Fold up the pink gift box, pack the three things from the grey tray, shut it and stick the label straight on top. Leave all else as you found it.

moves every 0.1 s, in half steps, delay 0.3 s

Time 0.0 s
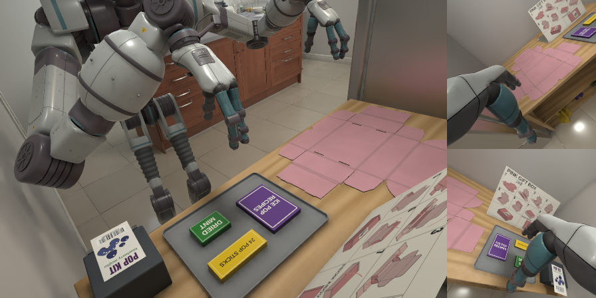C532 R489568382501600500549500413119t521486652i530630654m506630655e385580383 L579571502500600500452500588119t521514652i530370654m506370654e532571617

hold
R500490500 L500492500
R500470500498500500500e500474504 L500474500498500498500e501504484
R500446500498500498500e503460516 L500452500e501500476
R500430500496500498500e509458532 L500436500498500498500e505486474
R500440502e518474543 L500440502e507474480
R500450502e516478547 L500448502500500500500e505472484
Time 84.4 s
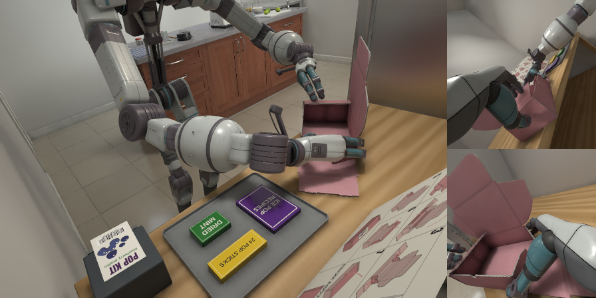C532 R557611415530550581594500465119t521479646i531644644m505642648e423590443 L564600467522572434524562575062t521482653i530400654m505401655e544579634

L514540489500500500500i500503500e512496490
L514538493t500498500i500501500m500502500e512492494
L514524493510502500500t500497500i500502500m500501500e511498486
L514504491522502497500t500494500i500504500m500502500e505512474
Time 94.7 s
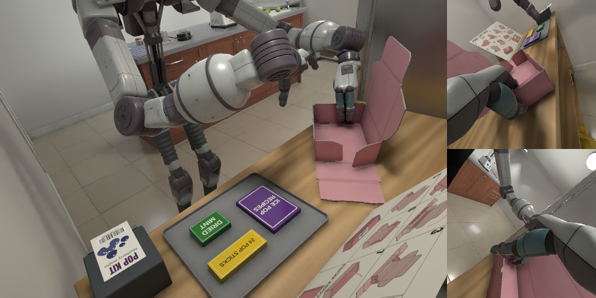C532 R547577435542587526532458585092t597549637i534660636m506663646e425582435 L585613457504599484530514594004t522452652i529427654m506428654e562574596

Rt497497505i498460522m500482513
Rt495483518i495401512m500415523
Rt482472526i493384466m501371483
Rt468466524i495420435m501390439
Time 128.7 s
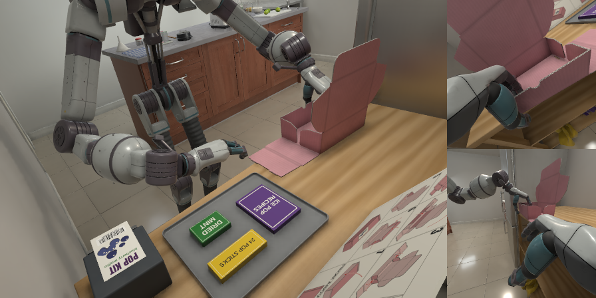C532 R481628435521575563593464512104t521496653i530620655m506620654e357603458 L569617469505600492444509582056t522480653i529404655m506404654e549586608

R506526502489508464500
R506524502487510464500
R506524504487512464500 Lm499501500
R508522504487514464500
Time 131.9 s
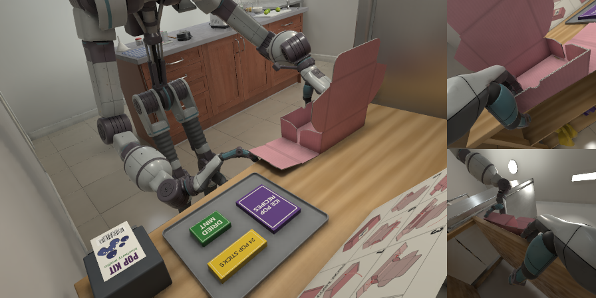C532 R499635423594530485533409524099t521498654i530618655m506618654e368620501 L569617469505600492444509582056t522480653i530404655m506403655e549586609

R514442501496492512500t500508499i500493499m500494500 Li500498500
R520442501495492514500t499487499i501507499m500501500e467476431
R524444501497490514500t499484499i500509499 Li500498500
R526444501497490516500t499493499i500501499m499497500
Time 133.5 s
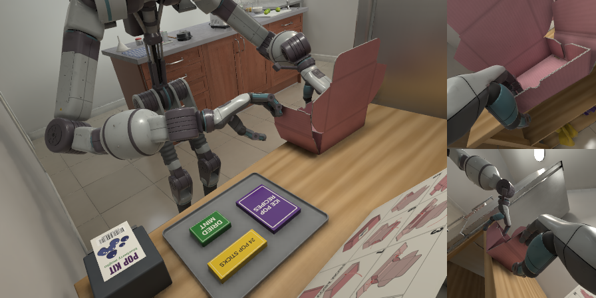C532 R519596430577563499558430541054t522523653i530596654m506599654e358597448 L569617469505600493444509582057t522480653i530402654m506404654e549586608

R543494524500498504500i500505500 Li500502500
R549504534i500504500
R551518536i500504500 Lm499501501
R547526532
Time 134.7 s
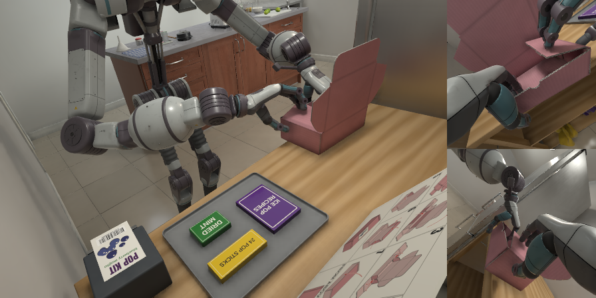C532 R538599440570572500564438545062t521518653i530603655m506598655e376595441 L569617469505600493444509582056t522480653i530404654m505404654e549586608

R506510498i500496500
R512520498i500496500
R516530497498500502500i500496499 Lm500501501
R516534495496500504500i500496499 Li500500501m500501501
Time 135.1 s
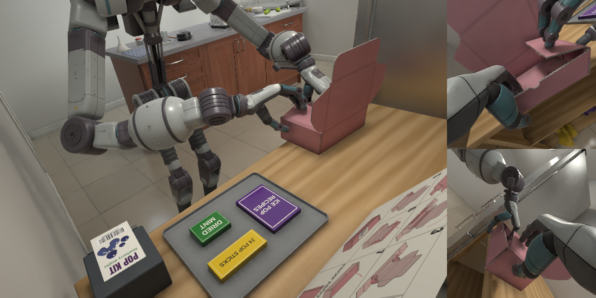C532 R538599441570571500564438545062t521517653i530601655m506598655e376595441 L569617469505600492444509582056t522480653i530404654m505404654e549586608

R514538489498500502500
R512540488502500496500t500501500i500499500m500499500
R512530488500500504500 Li500499500
R514510491493498518500t500505500i500497500m500498499
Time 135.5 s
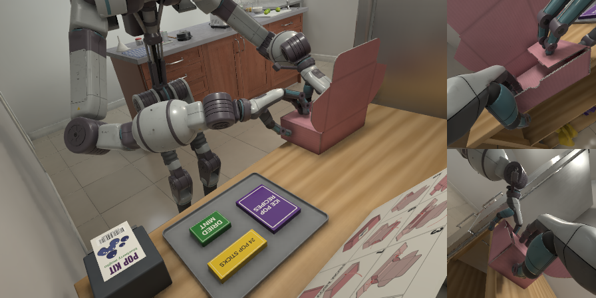C532 R541603440569572499564439546060t521517653i530598654m506598655e378596442 L569617469505600492444509582056t522480653i530404655m506404654e549586608

R516492491483498531500t500506500
R516494491481498535500t500506500i500496500m500498500 Li500500499
R512498492485498533500t500504500i500496500m500498500
R510500490489498528500t500503500i500495500m500498500
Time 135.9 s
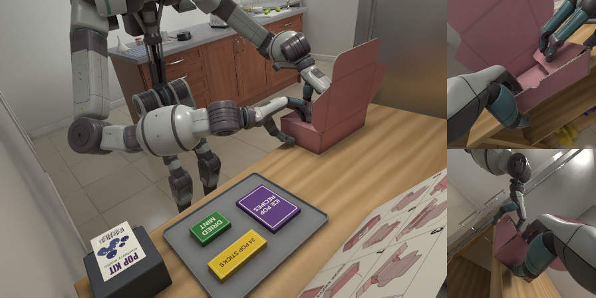C532 R543608438567575499566442547058t522519653i530598654m506597654e381596441 L569617469505600492444509582057t522480653i530404655m506403655e549586608

R508504490493498526500t500503500m500497500 Lm500501500
R510504490493496526500t500503500i499495500
R510506492493496526500i499495500m500497500
R508504492493498526500t500503500i499495500 Li500500501
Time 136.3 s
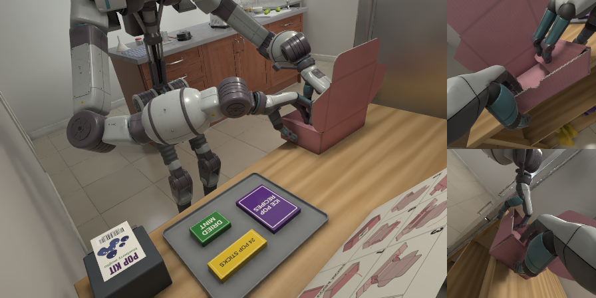C532 R544608437549587491575462554050t522525653i530596654m506594654e389588432 L569617469505600493444509582056t522480653i530404654m506404654e549586608

R506508490493500524500i500495500m500497500 Lm500501501
R508506490495500524500t500503499i500495499
R509508486503498520500t500503499i500495499m500497500
R511508478513498516500i500495500
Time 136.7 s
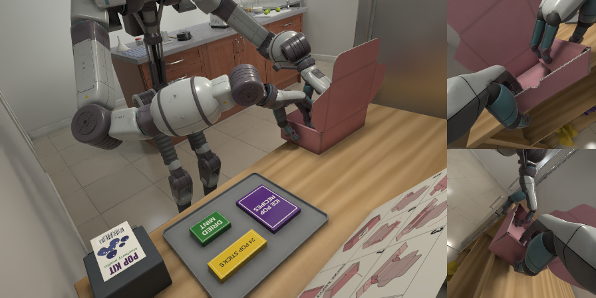C532 R545609435534593488579479557044t522527653i530592654m506591654e398582427 L569617469505600493444509582056t522480653i530404654m506404654e549586608

R513512472520498511500t500502500i500496500
R513512472522498509500m500499500
R509510478516498505500t500502500i500496499m500498500
R502506488
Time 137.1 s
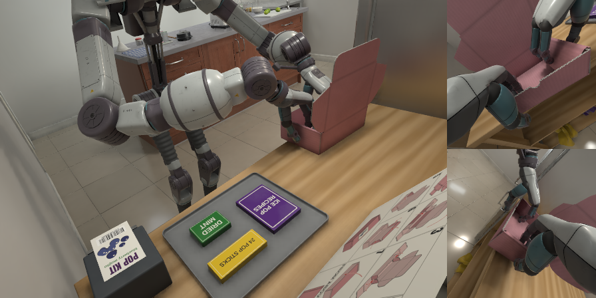C532 R546610432520598491581489558037t522531652i530589654m506588654e407577425 L569617469505600492444509582056t522480653i530404655m506403655e549586608

R498504494t500502500i500496500m500497500
R496502494t500503500i500496500
R496502494t500504499i500495499m500497499 Li500499500
R496502494t500505499i499493499m500496499
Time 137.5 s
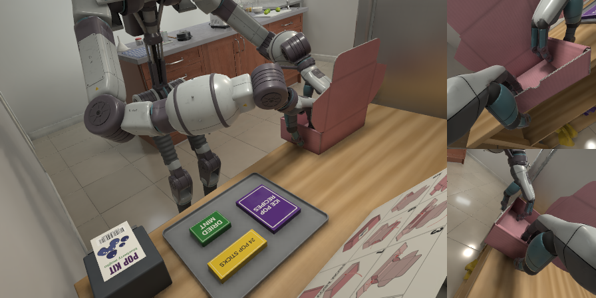C532 R548612430516599501580486558034t522533652i530587654m506587654e410577425 L569617469505600492444509582056t522480653i530404655m506404655e549586608

R496502494t500506499i499493499m500495499 Lm500501500
R496502494i499493499
R496502494t500505499i500492498m500495499
Rt500505499i500491498m500495499
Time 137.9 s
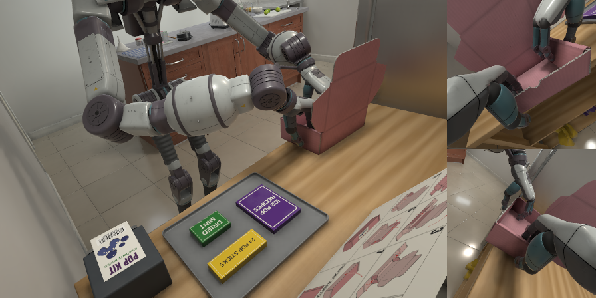C532 R547612429516599501580486558029t522536652i530585654m506586654e409577425 L569617469505600492444509582056t522480653i530404655m506404655e549586608

Rt500505499i500490498m500494499
Rt500505499i500490498m500494499
Rt500507499i500490498 Li499500500
Rt500509498i500490498m500494499
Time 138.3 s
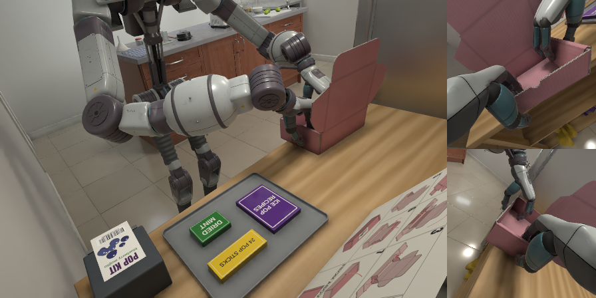C532 R546612429516599501580486558021t523542651i530583654m506584654e409577425 L569617469505600492444509582057t522480653i530404655m506404654e549586608

Rt501510497i500489497m500494498
Rt501512497i499487497m500493498 Li499502500
Rt501513496m501492498
Rt501514496i499486497 Li500502499m499499501
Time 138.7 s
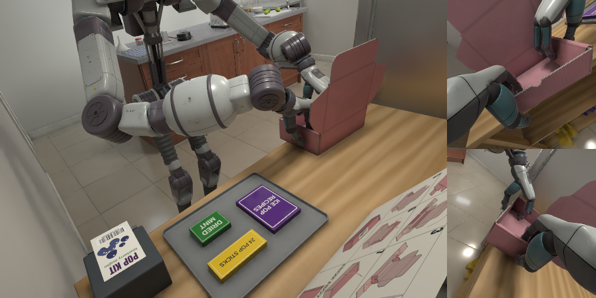C532 R546612428516599501580486558019t522543651i530581654m506582655e409577424 L569617469505600492444509582057t522480653i530402655m506405654e549586608

Rt501515495i500486496 Li500503499
R500504496502500498500
R498504496506500492500t501517494i500485495m500492497
R496502494509500486500 Li501500501m499498502
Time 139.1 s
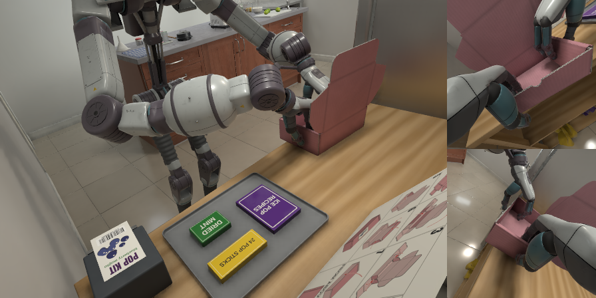C532 R546612428517599501580486558018t522543652i530580655m506581655e409577424 L569617469505600492444509582056t522480653i529404654m506405654e549586608

R496502494513500483500t502518494i499484495m500491497 Li501499501
R496500494513500482500t502519493
R496500496513500482500t502515495i500486496
R498498498509500486500t501513496i500488496
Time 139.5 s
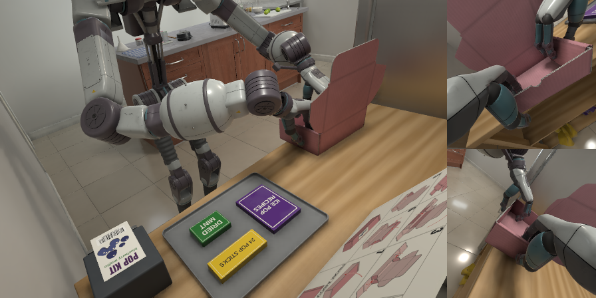C532 R546612428523597505579479557016t522544651i530580655m506580655e406579426 L569617469505600492444509582055t522480653i529405654m506405654e549586608

R502500500502500498500t501510497i500491497m500495498 Lm500497501
R506500502492500510500t501512497i499490497m500495498
R506500504489500516500t502514495i499489496m500494497e517472479 Li500499500
R506500504489500518500t502517493i500487495 Lm500496501
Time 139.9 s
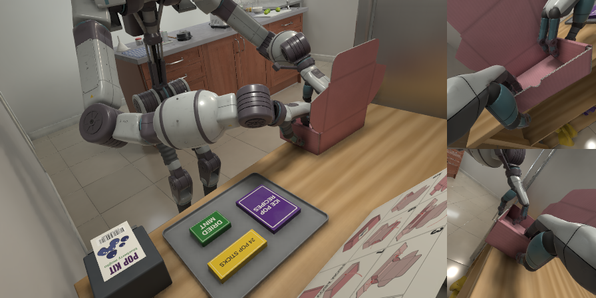C532 R545612428532594512576466555010t522547650i530576654m506577654e402583429 L569617469505600492444509582055t522480653i530405655m505405654e549586608

R506502504489502518500t503518493
R506502504489500514500t502517494i500488496m501494498
R504502504492500508500t502519493i499488496m500494498 Li500499501m500496502
hold
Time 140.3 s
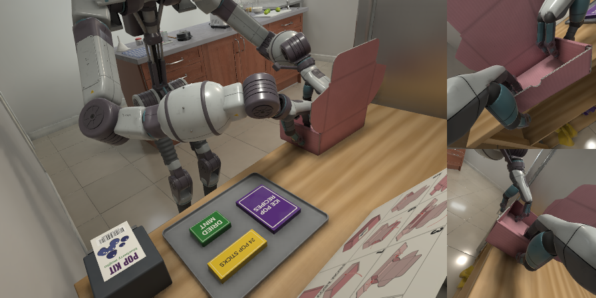C532 R545612428522597505579479557008t522546651i530574653m506576653e405579425 L569617469505600493444509582056t522480653i530404654m506405654e549586608

Rt502521492
Rm501495499 Li500499500
Ri500490497
L502510500m500496501
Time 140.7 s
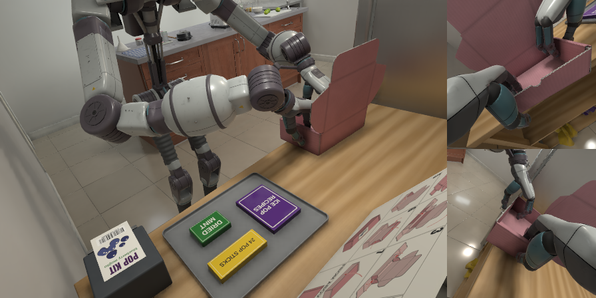C532 R546612428517599500581486558005t522547651i529572653m505573653e408576424 L569617469505600492444509582056t522480653i530404655m506404655e549586608

Rt503520492 L498490498
Rt503521492i500488496m500494498 L496464496
Rt503519493i500489496m500495498 L492434496m500499500
Rt502513496i500492498m500496499 L490416500m500502499
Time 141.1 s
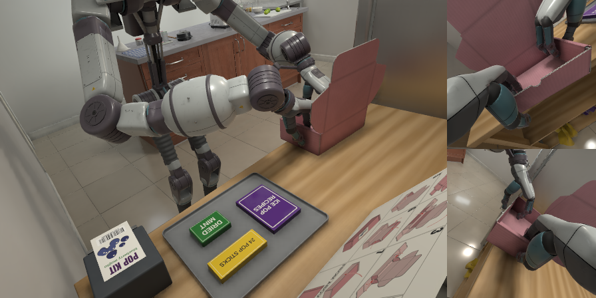C532 R546612428517599500581486558004t522548651i529572653m506573653e408576424 L569617469505600493444509582057t522480653i530404655m506404655e549586608

R498502500 L486410503i500501500m500503499
R498502498 L486412503
R495502486t502514495i500490497m500495498 L482438491498512496500
R491502472500498502500 L475466477496526492500
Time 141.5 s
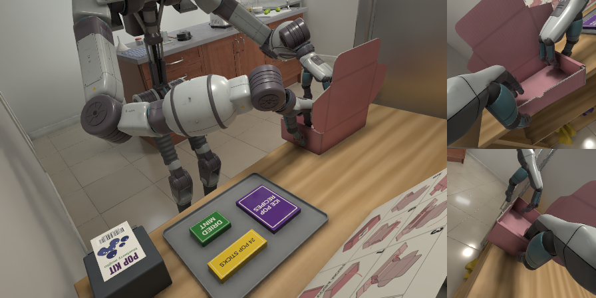C532 R546612428517599501580486558005t522548651i529572654m506574654e408576424 L567604469504600494444508582058t522480653i530403655m506402655e552583606

R489502464 L469486467494534488500
R489502462500496500500t502516494m500494498 L469488465494536488500
R489502462t502515495 L469488467492536488500
R487502460500498500500t502517494i500489496 L469486467492536488500
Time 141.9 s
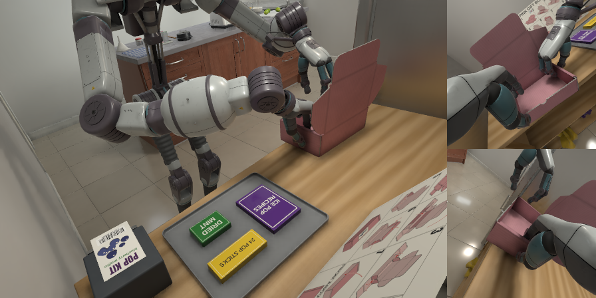C532 R545612425516599501580487558005t522548651i529572654m506574654e408576423 L563592466507599491454511588056t522480653i530404655m506403655e556580603

R489502462500498500500t503519492i500487495m500493497 L469488467492536488500
R489502462500496500500t503522491i500485494m500492497 L471486467492534488500
R489502462 L471488467492534490500
R489500462500498500500 L471486467492536490500
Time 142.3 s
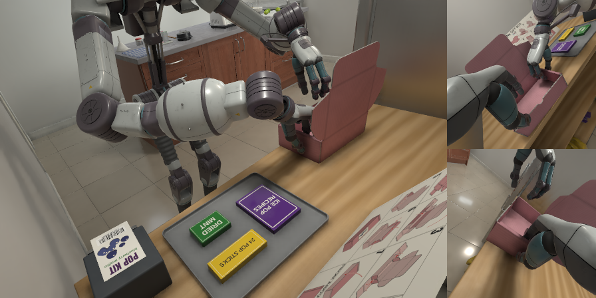C532 R542612417516599501579486560004t522549651i530572654m506574654e407574422 L557589459513598483478520596056t522480653i530404655m506403655e558578601

R489500462500498502500i499486495m501492497 L471488467492536490500
R489500462500498502500 L471486467492536488500
R489500462500498500500 L471488467492536488500
R487502462500496500500 L471486467492536488500
